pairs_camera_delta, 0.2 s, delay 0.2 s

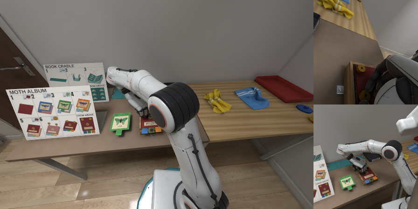R -82 57 706, 0 70 72, 91 29 -29, 11, tips 24 44 154, 25 90 156, 9 62 104, -13 57 92, -30 55 83. Base. Camera 594, 0 -71 -70

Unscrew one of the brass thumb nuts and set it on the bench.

position x=+1 y=+1 z=+1 rotation rx=-0.6 ry=-18.2 rz=-18.0 grip=-11 thumb thumb_x=+1 thumb_y=+11 thumb_z=-4 index index_x=+1 index_y=-9 index_z=-4 middle middle_x=+0 middle_y=+0 middle_z=-8 ring ring_x=-1 ring_y=+1 ring_z=-7 little little_x=+1 little_y=+2 little_z=-5 | base forward=+0 left=+0 turn_left=+0.0
